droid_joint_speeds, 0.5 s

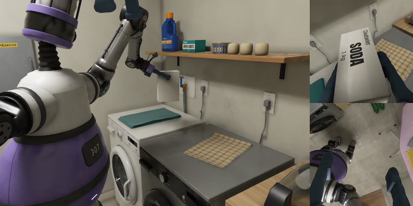R joints 162 26 -132 67 -34 115 -150, 410 -258 635, 0 0 -100, 0 -100 0, 100. L joints 148 7 93 131 108 76 -128, 288 620 389, 82 33 -47, 38 -93 1, 58. Torso joints 321. Camera 563 -625 582, -26 93 -26, 97 26 -3

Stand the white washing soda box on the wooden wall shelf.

[0.00, 0.00, 0.00, 0.00, 0.00, 0.00, 0.00, 0.00, -0.05, -0.39, -0.16, -0.43, -0.20, -0.42, 1.04, 0.47, 0.000]
